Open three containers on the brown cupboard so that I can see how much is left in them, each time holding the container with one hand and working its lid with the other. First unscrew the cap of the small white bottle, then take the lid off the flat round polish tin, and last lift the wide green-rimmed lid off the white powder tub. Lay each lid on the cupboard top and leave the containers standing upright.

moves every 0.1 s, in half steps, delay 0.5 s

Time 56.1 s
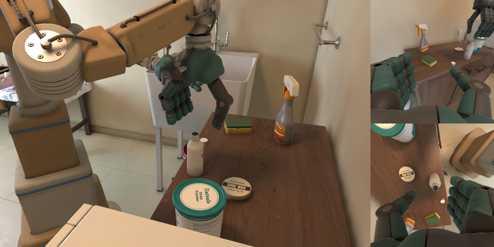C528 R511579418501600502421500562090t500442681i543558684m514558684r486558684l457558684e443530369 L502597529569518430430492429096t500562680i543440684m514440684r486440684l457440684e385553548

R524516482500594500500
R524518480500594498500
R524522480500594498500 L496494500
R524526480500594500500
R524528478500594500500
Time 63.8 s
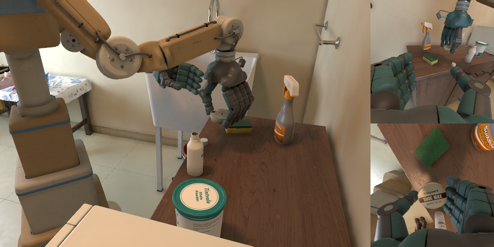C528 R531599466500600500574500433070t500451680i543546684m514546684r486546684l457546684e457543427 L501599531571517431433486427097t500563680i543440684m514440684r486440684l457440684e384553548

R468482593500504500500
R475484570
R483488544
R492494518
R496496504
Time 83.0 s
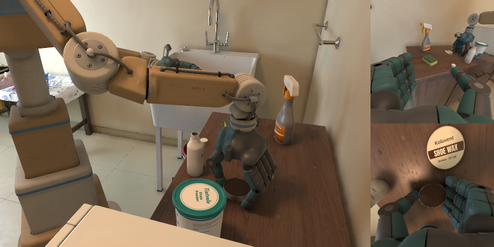C528 R535622398500600500583500445065t500453680i543544683m514544683r486544683l457544683e454536389 L502597529571517431433486427097t500563680i543440683m514440683r486440683l457440683e384553547

Rt500499500i500501500m500501500r500501500l500501500
R496496502t500498500i500502500m500502500r500502500l500502500
R496492502t500498500i500502500m500503500r500503500l500502500
R496482500t500494500i500506500m500506500r500506500l500506500
R496470500t500487500i500511500m500511500r500511500l500510500
R496462500i500510500m500511500r500511500l500510500
R496460500t500492500i500507500m500507500r500507500l500507500
R498470502
R498484502
R498492500
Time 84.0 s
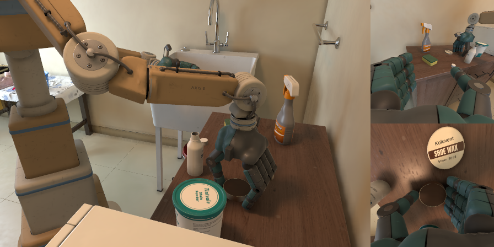C528 R535621398500600499583500445073t500450680i543548684m514548684r486548684l457548684e454536388 L502597529571517431433486427097t500563680i543440683m514440683r486440683l457440683e384553547

hold
hold
hold
hold
R496494502
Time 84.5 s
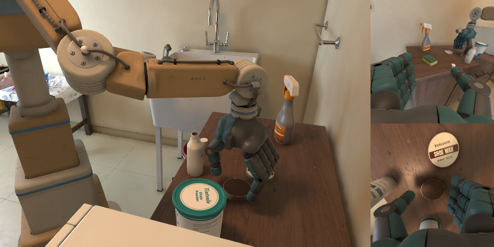C528 R535614398500600499583500445093t500439680i543558684m514558684r486558684l457558684e453534385 L502597529571517431433486427097t500563680i543440683m514440683r486440683l457440683e384553548

hold
R496494502
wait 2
R490486488t500497500i500502500m500502500r500502500l500502500 L506480502500498498500t500503500i500497500m500497500r500497500l500497500
R484472474t500492500i500508500m500508500r500508500l500508500 L518464504502494494500t500508500i500491500m500491500r500491500l500491500
R473456451t500487500i500513500m500513500r500513500l500513500 L534440507502490490500t500514500i500486500m500486500r500486500l500486500
R463442437t500483500i500517500m500517500r500517500l500517500 L544422509502488488500
R455434427t500486500 L552408511504486486500
R451430425 L550408511506484484500
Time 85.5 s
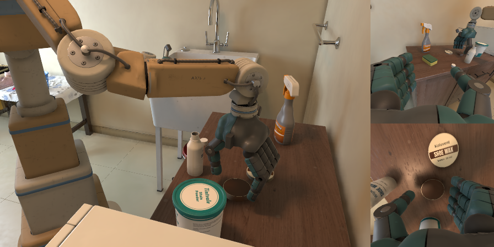C528 R535613398500600499583500445093t500439680i543558684m514558684r486558684l457558684e452534384 L502597529571517431433486427098t500563680i543440683m514440683r486440683l457440683e384553547

R447432425 L540424511504486486500
R445434427 L528446509502490492500
R443436431502500502500 L514470506
R443442437 L502486502500498498500
R449452447
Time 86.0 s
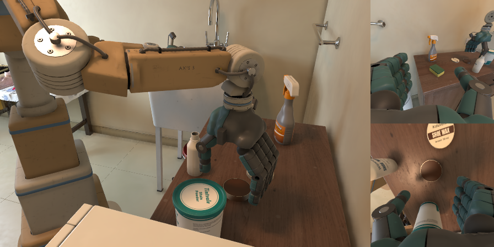C528 R528602385501600499583499445124t500425680i543575684m514575684r486575684l457575684e446526368 L513581531578513438438493422123t500575681i543427684m514427684r486427684l457427684e385553545

R459462459 L496496502
R474474474
R486486488
hold
R494494498 L498496500
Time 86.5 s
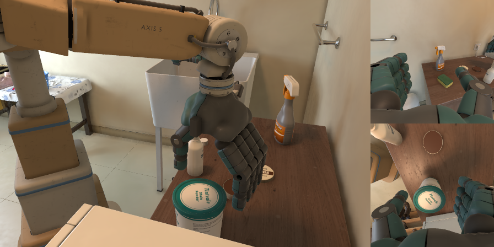C528 R514586366501600499583499445131t500420680i543577684m514577684r486577684l457577684e435500346 L520569533582509444444500417125t500577681i543426684m514426684r486426684l457426684e387552544

hold
hold
hold
hold
hold
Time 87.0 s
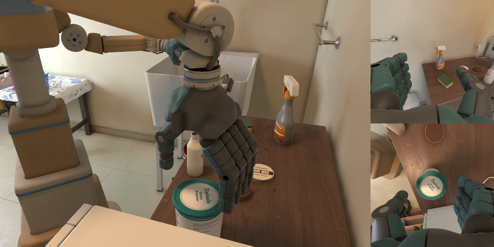C528 R509581360501600500583499445131t500420680i543577684m514577684r486577684l457577684e432485341 L520569533583509444444500417125t500577681i543426684m514426684r486426684l457426684e387552544

R498502502
R498512502
R498526504
R500538504
R500548504
R498552504t500503500i500498500m500498500r500498500l500498500
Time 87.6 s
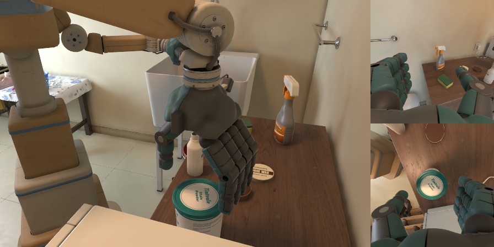C528 R509581360500600500583500445131t500420680i543577684m514577684r486577684l457577684e432485341 L520569533583509444444500417125t500577681i543426684m514426684r486426684l457426684e387552544

R496548504t500509500i500492500m500492500r500492500l500492500
R496538502t500512500i500489500m500489500r500489500l500489500 L496496500500500498500
R498528500t500512500i500489500m500489500r500489500l500489500
R496518500t500512500i500489500m500489500r500489500l500489500
R496508500t500507500i500489500m500489500r500489500l500489500
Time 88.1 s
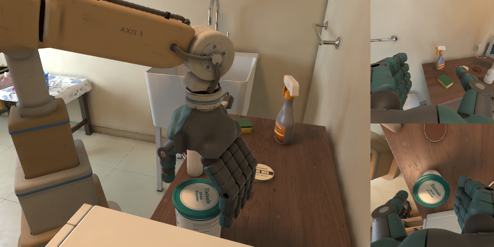C528 R509592360500600500583500445131t500420680i543577684m514577684r486577684l457577684e431498344 L520569533583509444444500417125t500577681i543426684m514426684r486426684l457426684e387552544

Rt500498500i500489500m500489500r500489500l500489500
R500498500i500488500m500488500r500496500l500488500
Rt500505501i500499500m500500499r500500499l500499500
R496496502t500518501i500498500m500500499r500500499l500498500
Rt500528500i500495500m500497500r500497500l500495500
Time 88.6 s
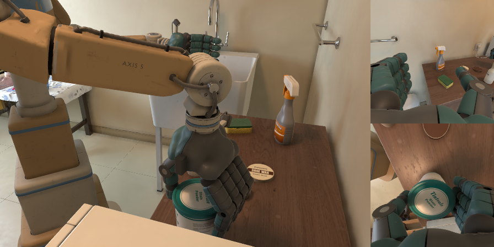C528 R509601361500600500583500445104t500433680i543562684m514562684r486562684l457562684e430509348 L520569533583508444444500417125t500577681i543426684m514426684r486426684l457426684e387552544

Rt500528499i500492500m500493500r500493500l500492500
Rt500524499m500490500r500490500
hold
hold
R498488500
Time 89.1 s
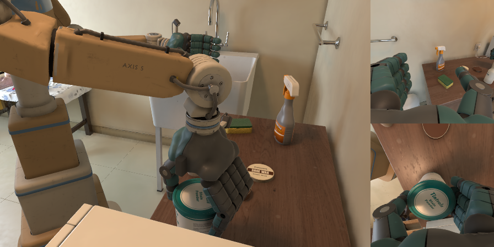C528 R509601361500600500583500445097t500435680i543557683m514557683r486557683l457557683e430510348 L520569533583508444444500417125t500577681i543426684m514426684r486426684l457426684e387552544

R498478504
R504460518 L496496502
R509446536
R519436560
R529436579
R534444591
R536454599
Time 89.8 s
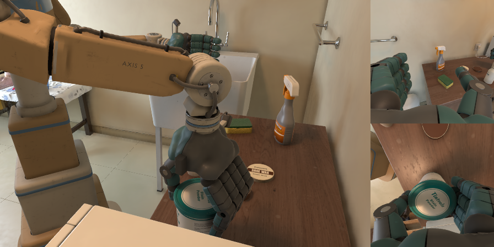C528 R509600361500600500583500445095t500438680i543558684m514558684r486558684l457558684e430509347 L520569533583508444444500417125t500577681i543426684m514426684r486426684l457426684e387552544

R538462601
R538466601
R538470603
R538476605
R536480607500500498500
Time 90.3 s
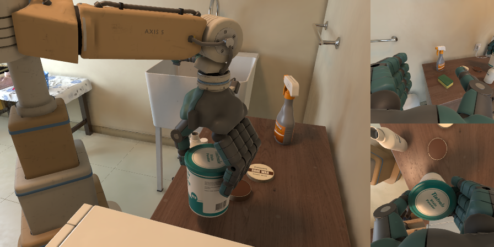C528 R516587378500600500583500445095t500438680i543558684m514558684r486558684l457558684e437508350 L520569533583508444444500417125t500577681i543426684m514426684r486426684l457426684e387552544

R534482607
R534484609
R532486607
R528488609
R526488610
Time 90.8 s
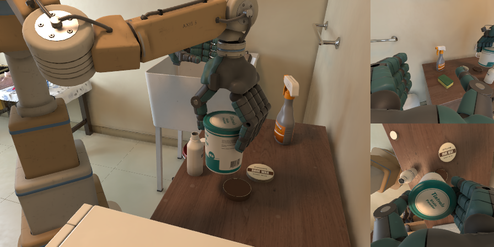C528 R527580405500600500583500445095t500438680i543558684m514558684r486558684l457558684e452524371 L520569533583508445444500417125t500577681i543426684m514426684r486426684l457426684e387552543

R522486612
R520484610
R518484610
R514482612
R510478612
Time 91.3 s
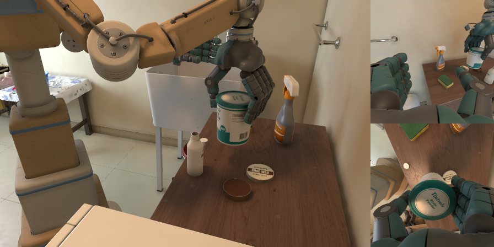C528 R537578434500600500583500445095t500438680i543558684m514558684r486558684l457558684e464532399 L520569533583508445444500417125t500577681i543426684m514426684r486426684l457426684e387553543

R508476612
R504474612
R500472610
R496468608
R494466606
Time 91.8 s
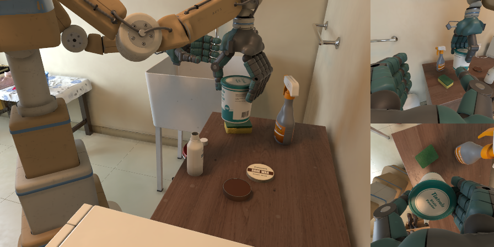C528 R543576465499600499583500445095t500438680i543558684m514558684r486558684l457558684e471530427 L520569533583508445444500417125t500577681i543426684m514426684r486426684l457426684e387553543

R490466598
R488466590
R489470570
R489474548
R492482522
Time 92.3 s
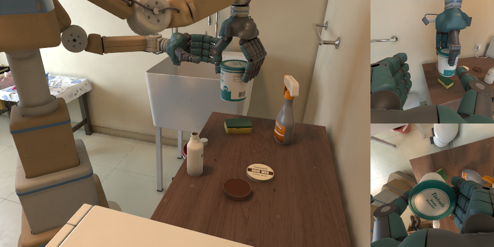C528 R545570498499600499583500445095t500438680i543558684m514558684r486558684l457558684e475515456 L520569533583508445444500417125t500577681i543426684m514426684r486426684l457426684e387553543

hold
hold
hold
hold
hold
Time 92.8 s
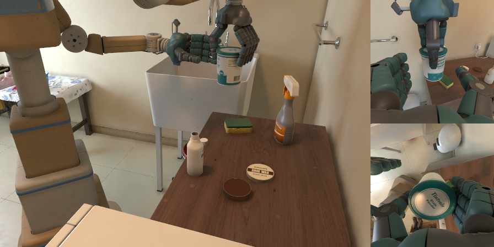C528 R544565517500600499583500445095t500438680i543558684m514558684r486558684l457558684e476504468 L520569533583508444444500417125t500577681i543426684m514426684r486426684l457426684e387553543

L502498496
L510502490
L520506482
L530510477
L539512471
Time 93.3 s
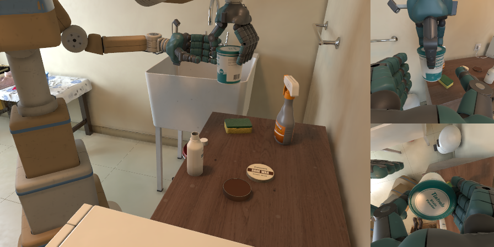C528 R544564518500600500583500445095t500438680i543558684m514558684r486558684l457558684e476503468 L520569533583508444444500417125t500577681i543426684m514426684r486426684l457426684e387553543

L543510469
L543508467
L539506467t500498500i500503500m500503500r500503500l500503500
R490492496 L533506473t500492500i500508500m500508500r500508500l500508500
L524502480t500489500i500512500m500512500r500512500l500512500
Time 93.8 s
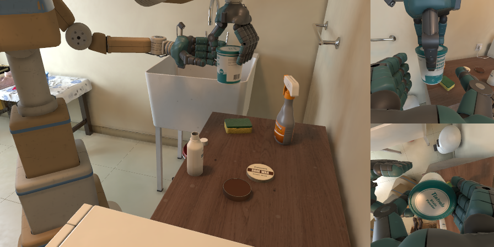C528 R544564518500600500583500445095t500438680i543558684m514558684r486558684l457558684e476503468 L526572529583508444444500417125t500577681i543426684m514426684r486426684l457426684e392550542

L512498486t500489500i500512500m500512500r500512500l500512500
L504496490t500489500i500512500m500512500r500512500l500512500
L498494494t500489500i500512500m500512500r500512500l500512500
Lt500489500i500498500m500512500r500512500l500512500
L490492496t500501500i500500499m500503500r500503500l500503500
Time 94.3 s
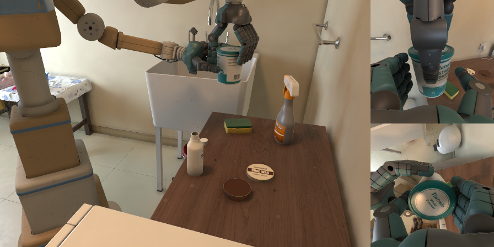C528 R544564518500600500583500445095t500438680i543558684m514558684r486558684l457558684e475504468 L539576521583507444444500417113t500572681i543433684m514433684r486433684l457433684e408539542

Lt500491500i500503500m500503500r500503500l500503500
Lt500479499i500508500m500508500r500508500l500508500
Lt500470497i500512499m500512499r500512499l500512499
Lt500472497
Lt500471497i500515499m500515499r500514499l500514499
R490494500t500517500i500493500m500492500r500492500l500493500 Lt500472497
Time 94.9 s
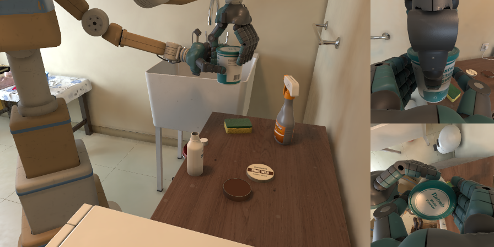C528 R544565517500600500583500444095t500438680i543558684m514558684r486558684l457558684e475504468 L541576520583508445445500417094t500563680i543444684m514444684r486444684l457444684e410537542

R490492500t500506500i500498500m500497500r500497500l500498500 Lr500515499
Rt500499500i500501500m500501500r500501500l500501500
Rt500499500i500501500m500501500r500501500l500501500
R492492500t500498500i500501500m500501500r500501500l500501500
Rt500498500i500502500m500502500r500502500l500502500
Rt500495500i500505500m500506500r500506500l500505500
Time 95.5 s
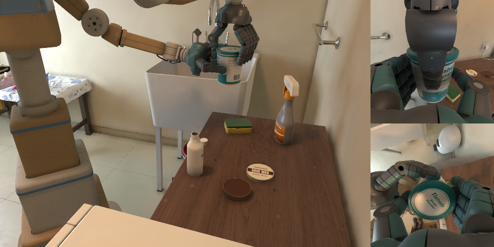C528 R544565517500600500583500444095t500438680i543558684m514558684r486558684l457558684e475504468 L541577520583508445445500417090t500560680i543444684m514444684r486444684l457444684e410537542

R490494498500500500500t500489500i500510500m500511500r500512500l500510500
Rt500483500i500514500m500514500r500517499l500514500
R490492496t500489500r500512500
R492488496498500498500r500506500
R492478498
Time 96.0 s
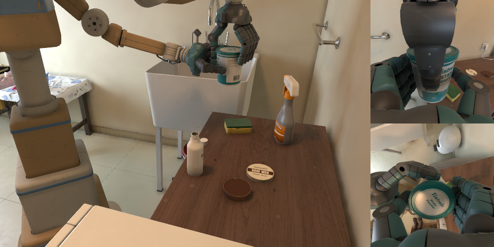C528 R544564518500600500583500445103t500433680i543562684m514562684r486562684l457562684e476503468 L541577520583508445445500417090t500560680i543444684m514444684r486444684l457444684e410537542

R492474500498500496500t500503500i500497500m500497500r500497500l500497500
R494474500498500496500t500509500i500491500m500491500r500491500l500491500
R492480500498500498500t500512500i500488500m500488500r500488500l500488500
R492484500t500512500i500488500m500488500r500488500l500488500
Rt500512500i500488500m500488500r500488500l500488500
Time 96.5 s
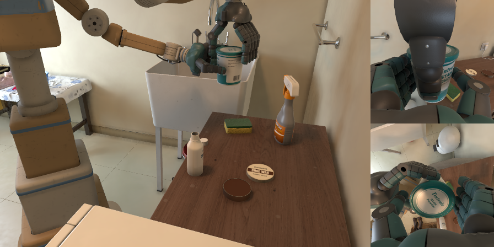C528 R544563518501600499583499444129t500421680i543576684m514576684r486576684l457576684e475504468 L541577520583508445444500417090t500560680i543444684m514444684r486444684l457444684e410537542

Rt500512500i500489500m500489500r500502500l500489500
Rt500505500i500499500m500499500r500499500l500499500
Rt500516500i500495500m500495500r500495500l500495500
Rt500527499i500490500m500490500r500490500l500490500
Rt500529499i500488500m500488500r500488500l500488500
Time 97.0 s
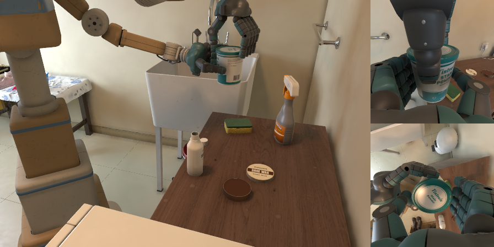C528 R544558518503600498583497444105t500432680i543563684m514563684r486563684l457563684e475503469 L541577520583508445444500417090t500560680i543444684m514444684r486444684l457444684e410537542

Rt500531498i500486500m500486500r500485500l500486500
Rm500485500
R492492498 L490490498500500500500
R492488498
R492482498
R494478498
R494472500
R492468500 L490498500
R492468500
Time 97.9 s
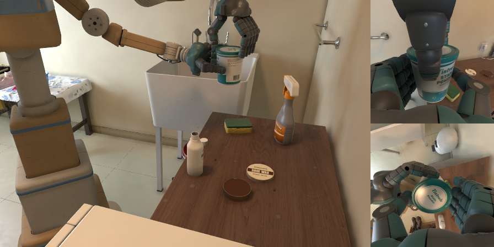C528 R544558518503600498583497445103t500435680i543563683m514563683r486563683l457563683e475503469 L541576520582508444444500417090t500560680i543444684m514444684r486444684l457444684e410537542

R492478498 L492484498
R492480498
R492486496
hold
hold
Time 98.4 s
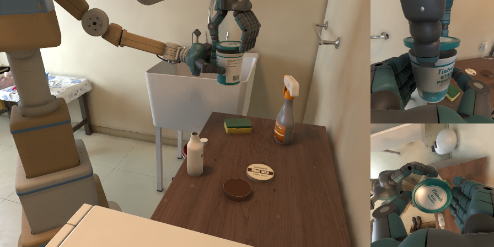C528 R544553518503600498583497445103t500435680i543563683m514563683r486563683l457563683e476502469 L541577520583508444444500417090t500560680i543444684m514444684r486444684l457444684e410537542

hold
hold
hold
R490496498
hold
hold
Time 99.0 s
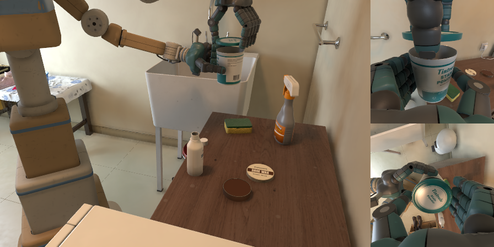C528 R544550518503600498583497444103t500435680i543563683m514563683r486563683l457563683e476501469 L541576520583508444444500417090t500560680i543444684m514444684r486444684l457444684e410537542

hold
R498488492500498500500
R502480482500496500500
R515476458500492500500
R523478434500486500500
R524494412500482500500
R518514402500480500500
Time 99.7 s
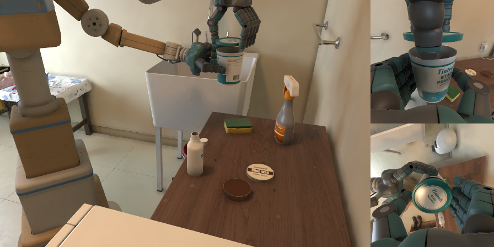C528 R544550518503600498583497444103t500435680i543563683m514563683r486563683l457563683e476501469 L541576520583508444444500417090t500560680i543444684m514444684r486444684l457444684e410537542

R504538402500480502500
R494554408500480502500
R484568418500482502500
R477576426500482500500
R473582431500482500500
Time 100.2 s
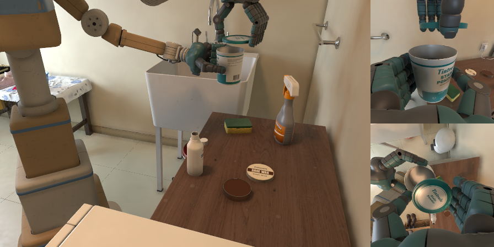C528 R550547502503600499589497455103t500435680i543563683m514563683r486563683l457563683e480506456 L541576520583508444444500417090t500560680i543444684m514444684r486444684l457444684e410537542

R473584433498484502500
R473588437498486502500
R475590440500486502500 L492490500
R479590442500484502500
R483590442500484500500
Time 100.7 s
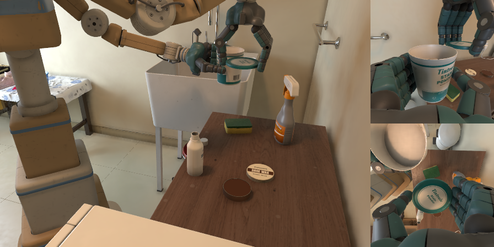C528 R549563481502600500596498471103t500435680i543563683m514563683r486563683l457563683e477520441 L541576520583508444444500417090t500560680i543444684m514444684r486444684l457444684e410537542

R487592444500484500500
R495590444500482500500
R503582450500482500500
R509572458500486500500
R508556474500490498500
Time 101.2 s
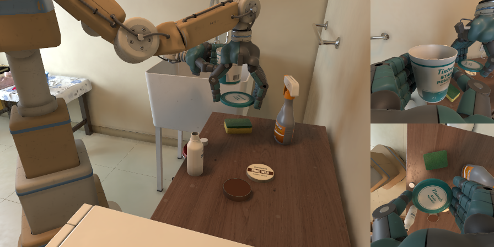C528 R543591462500600500599500487103t500435680i543563683m514563683r486563683l457563683e466535425 L541576520583508444444500417090t500560680i543444684m514444684r486444684l457444684e410537542

R504544486
R498530496500498498500
R496516500
R496506502
R496500500
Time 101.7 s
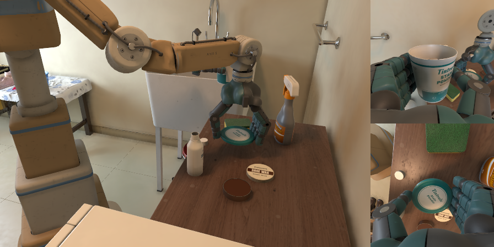C528 R543613449499600500600501501103t500435680i543563683m514563683r486563683l457563683e465536422 L541576520583508444444500417090t500560680i543444684m514444684r486444684l457444684e410537542

R496496500
hold
hold
hold
hold
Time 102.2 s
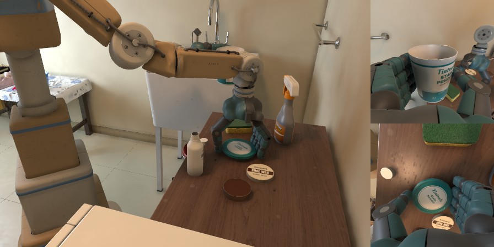C528 R544622447499600500600501504103t500435680i543563683m514563683r486563683l457563683e466535424 L541576520583508444444500417090t500560680i543444684m514444684r486444684l457444684e410537542

R496494502
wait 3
Rt500515500i500493500m500493500r500493500l500493500
R494492500t500499500i500499500m500499500r500499500l500499500
Ri500501500m500501500r500501500l500501500
R496494500t500499500i500502500m500502500r500502500l500502500
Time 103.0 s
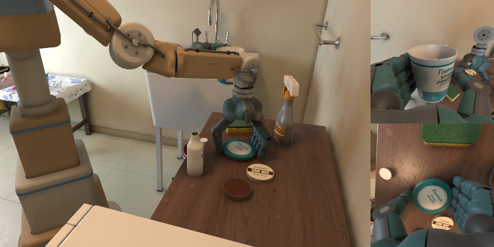C528 R545622447500600500600500504103t500435680i543563683m514563683r486563683l457563683e466535424 L541576520583508444444500417090t500560680i543444684m514444684r486444684l457444684e410537542

Rt500499500i500503500m500503500r500503500l500503500
R496492502t500498500i500503500m500503500r500503500l500503500
R494484500t500491500i500508500m500508500r500509500l500508500
R494472502t500488500i500509500m500509500r500512500l500509500
R492456506500502498500t500491501r500508500
R488442516500504498500t500495500r500503500
R483430532500508500500t500499500
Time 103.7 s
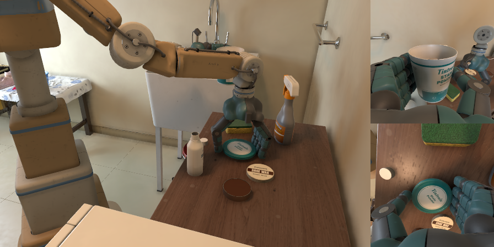C528 R545622447500600500600500504109t500432680i543566683m514566683r486566683l457566683e466535424 L541576520583508444444500417090t500560680i543444684m514444684r486444684l457444684e410537542

R481420548500512502500
R485410562500514502500
R491406566500516502500
R499402566500518502500
R505402564500518502500
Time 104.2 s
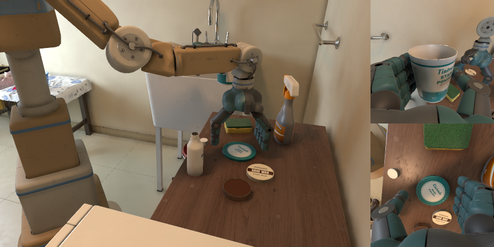C528 R544614449501600500600499502128t500421680i543575684m514575684r486575684l457575684e464537421 L541576520583508444444500417090t500560680i543444684m514444684r486444684l457444684e410537542

R513398564500518502500
R517398562500518500500
R519400562500518500500
R519404562500518500500
R519406566500518500500
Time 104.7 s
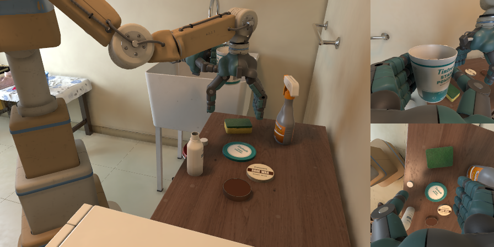C528 R542591464501600500599499489127t500422680i543575684m514575684r486575684l457575684e466535427 L541576520583508444444500417090t500560680i543444684m514444684r486444684l457444684e410537542

R515410572500520500500
R507418580500520500500
R496428584500520500500
R480442590500520498500
R468458593500520498500
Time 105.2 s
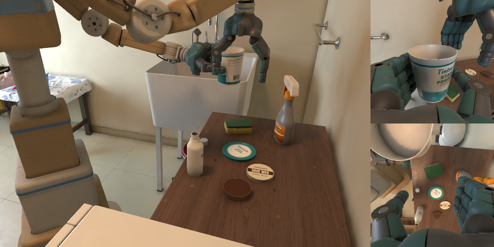C528 R547566481500600500596500471127t500422680i543575684m514575684r486575684l457575684e476521441 L541576520583508444444500417090t500560680i543444684m514444684r486444684l457444684e410537542

R463474581500516498500
R465484563502512498500
R473494534502508498500
R484496514
hold
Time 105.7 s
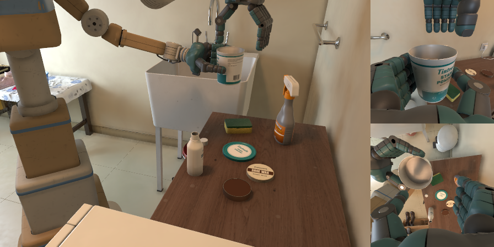C528 R548545506499600500588500452127t500422680i543575684m514575684r486575684l457575684e480500462 L541576520583508444444500417090t500560680i543444684m514444684r486444684l457444684e410537542

hold
hold
hold
hold
hold
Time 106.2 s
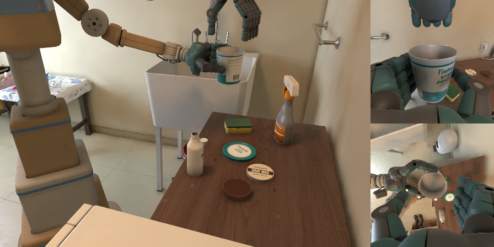C528 R543543518501600500583499444127t500422680i543575684m514575684r486575684l457575684e478499468 L541576520583508444444500417090t500560680i543444684m514444684r486444684l457444684e410537542

hold
hold
R492498498
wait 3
R494502498
R496512498
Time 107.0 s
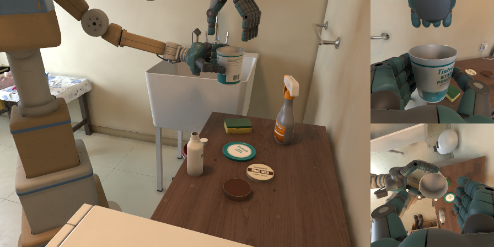C528 R543543518500600500583500445127t500422680i543575684m514575684r486575684l457575684e478499468 L541576520583508444444500417090t500560680i543444684m514444684r486444684l457444684e410537542

R496528498
R496540496
R496548496500500500500
R496550498t500504500i500497500m500497500r500497500l500497500
R494542498t500509500i500492500m500492500r500492500l500492500
R492534498t500513500i500488500m500488500r500488500l500488500
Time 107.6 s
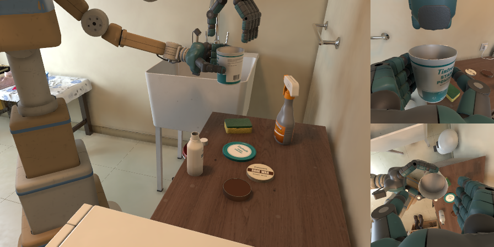C528 R543545517500600500583500445127t500422680i543575684m514575684r486575684l457575684e478500467 L541576520583508444444500417090t500560680i543444684m514444684r486444684l457444684e410537542

R492522498t500513500i500488500m500488500r500488500l500488500
R492512498t500513500i500488500m500488500r500488500l500488500
R494502500t500513500i500488500m500488500r500488500l500488500
R492498500t500513500i500488500m500488500r500488500l500488500
Rt500505500i500499500m500499500r500499500l500499500
